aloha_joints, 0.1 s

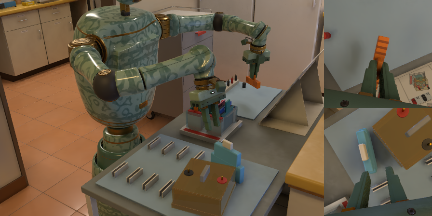R joints 97 36 -78 90 -145 116 29, 599 -209 190, 23 -8 -97, -28 -96 1, 27. L joints 96 59 -85 92 130 -123 37, 507 381 146, -11 9 -99, 62 78 0, 7. Torso joints 262. Base. Camera 1043 -1094 725, -53 73 -43, 82 57 -5
[1.679, 1.033, -1.482, 1.610, 2.260, -2.148, 0.648, 0.06, 1.689, 0.632, -1.364, 1.568, -2.539, 2.027, 0.508, 0.25, 0.262, 0.000, 0.000, 0.000]

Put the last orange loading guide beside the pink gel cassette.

[1.721, 0.942, -1.491, 1.697, 2.304, -2.182, 0.672, 0.00, 1.689, 0.632, -1.364, 1.570, -2.539, 2.027, 0.508, 0.25, 0.262, 0.000, 0.000, 0.000]
